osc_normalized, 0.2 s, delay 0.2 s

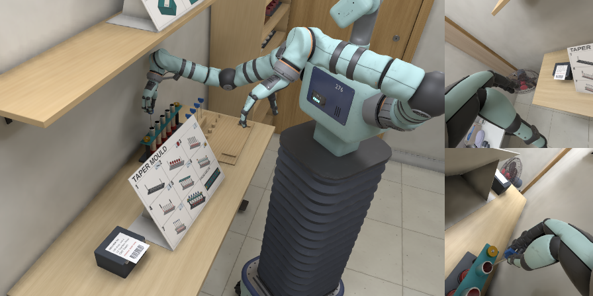R 495 -510 236, 3 3 -100, 84 54 4, 1, tips 12 33 105, 20 46 106, 5 48 105. L 439 113 551, 0 0 -100, -100 0 0, 81, tips 13 10 103, 18 -89 104, 3 -90 105. Base. Camera 949 743 1067, -43 -67 -61, -86 51 5

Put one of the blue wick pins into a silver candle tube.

[-0.003, -0.001, -0.136, 0.000, 0.000, 0.000, 1.00, 0.000, 0.000, 0.000, 0.000, 0.000, 0.000, 0.000, 0.000, 0.000, 0.000, 0.000, 0.000, 0.000, 0.000, 0.000, -1.00, 0.000, 0.000, 0.000, 0.000, 0.000, 0.000, 0.000, 0.000, 0.000, 0.000, 0.000, 0.000]
